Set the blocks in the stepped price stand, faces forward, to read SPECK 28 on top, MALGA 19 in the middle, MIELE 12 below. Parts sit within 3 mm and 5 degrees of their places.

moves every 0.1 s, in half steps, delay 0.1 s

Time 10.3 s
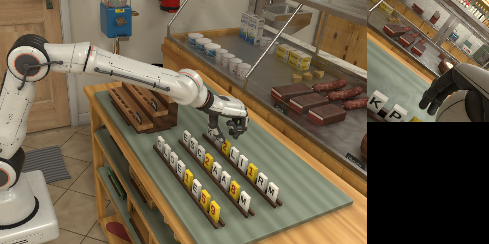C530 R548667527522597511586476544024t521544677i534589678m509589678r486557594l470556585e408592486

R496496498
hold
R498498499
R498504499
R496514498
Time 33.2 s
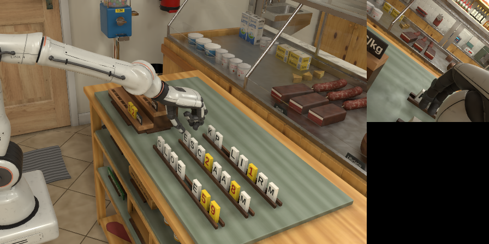C530 R515669538521597511586476544024t521544677i534589678m509590678r486557594l470555585e380586482

R496530498
R498528499t500505500i500494500m500494500
R500520500
R499510497t500505500i500494500m500494500
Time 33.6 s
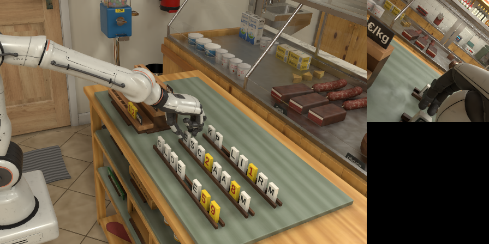C530 R514674538521597511587476544016t522548677i534584678m509585678r486557594l470555585e381586483

R498504499t500504500i500494500m500494500
R498500499t500504500i500494500m500494500
Rt500499500i500493499m500494499
Rt500507498i499496498m500497498r500500499l500500499
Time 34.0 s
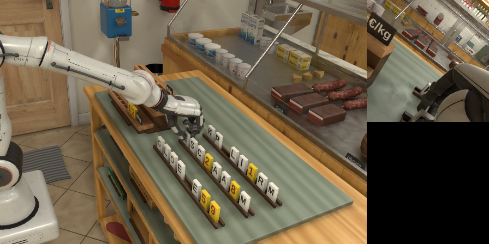C530 R514674538521597511586476544009t521549677i534579679m509579679r486557594l470555585e381586483

Rt501515495i498495497m500496497r500500496l500501497
Rt502522493i498494497m500494496l501501496
Ri498492497r500500496l501501496
R500486500i498491497m499492496r500500496l501501496
